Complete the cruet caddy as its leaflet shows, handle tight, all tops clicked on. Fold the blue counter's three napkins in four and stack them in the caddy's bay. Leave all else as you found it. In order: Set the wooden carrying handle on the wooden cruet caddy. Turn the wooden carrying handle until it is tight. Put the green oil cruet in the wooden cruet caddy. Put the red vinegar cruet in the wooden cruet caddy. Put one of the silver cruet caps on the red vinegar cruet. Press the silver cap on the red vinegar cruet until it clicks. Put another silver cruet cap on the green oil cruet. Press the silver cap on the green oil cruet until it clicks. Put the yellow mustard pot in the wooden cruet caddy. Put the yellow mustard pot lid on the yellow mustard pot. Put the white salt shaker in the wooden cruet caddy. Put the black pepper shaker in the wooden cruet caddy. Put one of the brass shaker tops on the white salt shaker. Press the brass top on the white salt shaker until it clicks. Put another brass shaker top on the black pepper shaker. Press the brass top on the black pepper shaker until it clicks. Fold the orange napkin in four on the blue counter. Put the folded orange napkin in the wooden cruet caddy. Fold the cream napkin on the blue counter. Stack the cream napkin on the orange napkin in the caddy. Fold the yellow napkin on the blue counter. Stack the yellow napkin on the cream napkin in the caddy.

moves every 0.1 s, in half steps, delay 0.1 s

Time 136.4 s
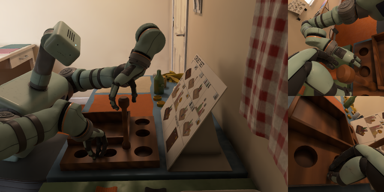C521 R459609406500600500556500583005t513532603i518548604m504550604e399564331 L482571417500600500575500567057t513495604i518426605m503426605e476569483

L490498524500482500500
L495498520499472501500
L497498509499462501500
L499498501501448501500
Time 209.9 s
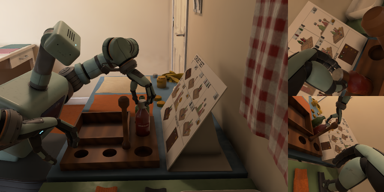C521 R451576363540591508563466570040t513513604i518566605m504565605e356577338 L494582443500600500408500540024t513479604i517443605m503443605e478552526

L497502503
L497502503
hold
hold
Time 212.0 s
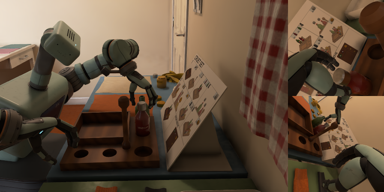C521 R451576363540591508563466570040t513513604i518566605m504565605e356577338 L494583443500600500408500540050t513492604i518430605m503430605e478552526

L499452507500500500500
L499442516
L501448542500496500500
L502462569500492500500
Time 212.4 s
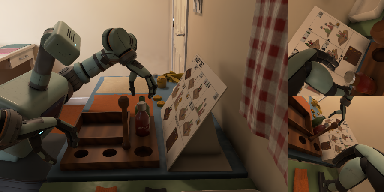C521 R451576363540591508563466570040t513513604i518566605m504565605e356577338 L494572447500600500408500539050t513492604i518430605m503430605e475547529

L504480588500490500500e485506569
L504492593500490500500
L505498595501490501500
L503498595501490501500
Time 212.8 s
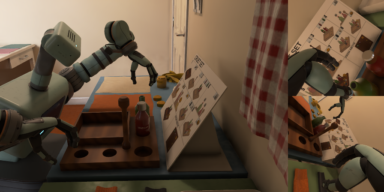C521 R451576363540591508563466570040t513513604i518566605m504565605e356578338 L496570467500600500405500532050t513492604i518430605m503430605e470548546

L503498595500490500500
L504498596500490500500
L505500595501490501500
L504500593503490500500
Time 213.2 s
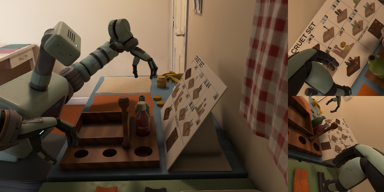C521 R451576363540591508563466570040t513513604i518566605m504565605e356578338 L496570488500600499403500525050t513492604i518430605m503430605e461552563

L504498593503490500500
L504498593501490501500
L504500593500490500500
L505500595500490500500
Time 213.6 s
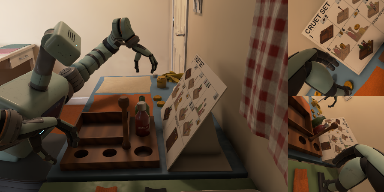C521 R451576363540591508563466570040t513513604i518566605m504565605e356578338 L498571508500600499402500517050t513492604i518430605m503430605e449557577

L507502593500488500500
L507502593501488499500
L505502592503490500500
L505504592501490501500
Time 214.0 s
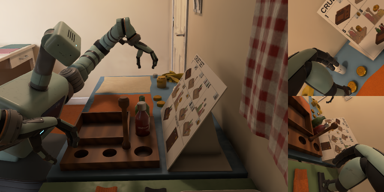C521 R451576363540591508563466570040t513513604i518566605m504565605e356578337 L499572529500600500400500509050t513492604i518430605m503430605e435561585

L508506592500490500500
L510508593501488499500
L511508592501488499500
L510508590500490500500
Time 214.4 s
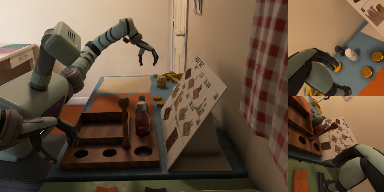C521 R451576363540591508563466570040t513513604i518566605m504565605e356578337 L502574550500600499400500501050t513492604i518430605m503430605e423563589

L510510590501490501500
L510512590503488500500
L512512590501488499500
L512512590501488499500e490508504
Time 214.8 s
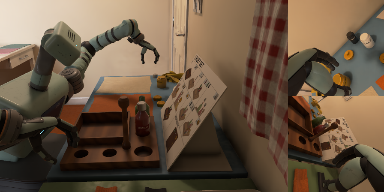C521 R451576363540591508563466570040t513513604i518566605m504565605e356578337 L504577570500600500400500493050t513492604i518430605m503430605e416563590

L511514589501488499500e496510504
L511514589500490500500
L512514590500490500500
L514514589501488499500
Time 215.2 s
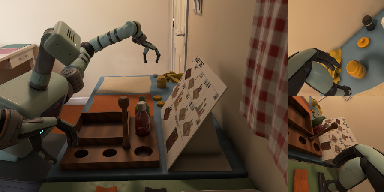C521 R451576363540591508563466570040t513513604i518566605m504565605e356577337 L507581590500600499401499485050t513492604i518430605m503430605e416564590

L512514588503488500500
L512514588503490500500
L512518585501490499500
L512522576501490499500
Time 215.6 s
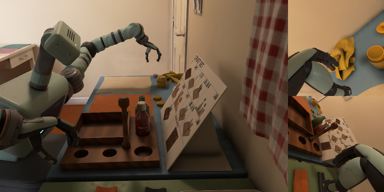C521 R451576363540591508563466570040t513513604i518566605m504565605e356577337 L510585610500600499403499477050t513492604i518430605m503430605e419564590

L509532568501492499500
L509538559501496499500
L509540548501496499500
L508542538
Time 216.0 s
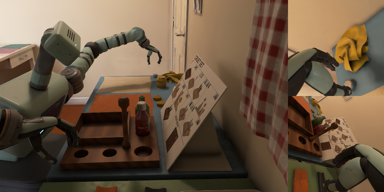C521 R451576363540591508563467570040t513513604i518566605m504565605e356577337 L512594624500600500404500473050t513492604i518430605m503430605e424565589

L503540531
L502534524
L502524516
L500516508
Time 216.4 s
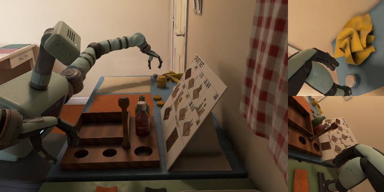C521 R451576363540591508563467570040t513513604i518566605m504565605e356577337 L513603630500600500404500472050t513492604i518430605m503430605e427565589

L499506504
hold
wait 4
L499496496
L499496493
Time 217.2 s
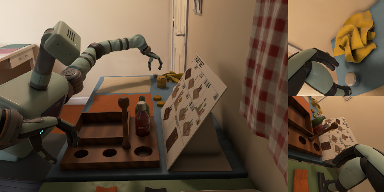C521 R451576363540591508563467570040t513513604i518566605m504565605e356577337 L513604631500600500404500472050t513492604i518430605m503430605e427566589

hold
hold
hold
L497506500
